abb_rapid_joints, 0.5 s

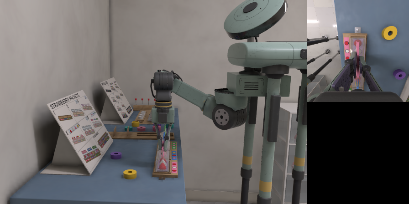R joints 45 107 -68 134 118 -93 4, 499 145 99, 0 0 -100, 100 0 0, 6. Torso joints 593. Base. Camera 468 1220 447, 6 -98 -16, -100 -6 1
MoveAbsJ [44.7,107.3,-68.0,134.2,117.7,-92.7,3.6], vmax, fine, tool0;
g_MoveTo 5.8;
Set_torso [593.1];
Set_base [0.0,0.0,0.0];

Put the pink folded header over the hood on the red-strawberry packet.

g_MoveTo 20.0;
Set_base [0.0,-0.1,0.0];
